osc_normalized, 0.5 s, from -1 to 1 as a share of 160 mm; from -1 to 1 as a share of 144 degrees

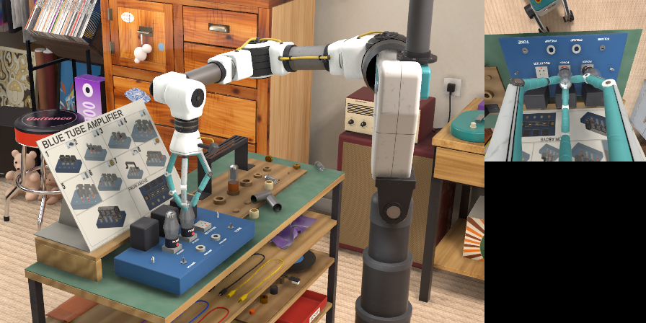R 516 -48 153, 2 1 -100, 82 57 2, 21, tips 0 -17 197, 15 10 198, -13 8 198. Base. Camera 149 1747 992, 12 -92 -37, -99 -13 1

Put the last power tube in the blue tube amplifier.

[0.001, 0.000, 0.000, 0.000, 0.000, 0.000, 0.69, 0.000, -0.234, 0.095, 0.297, 0.172, 0.160, -0.291, 0.175, 0.168, 0.002, 0.000, 0.000]
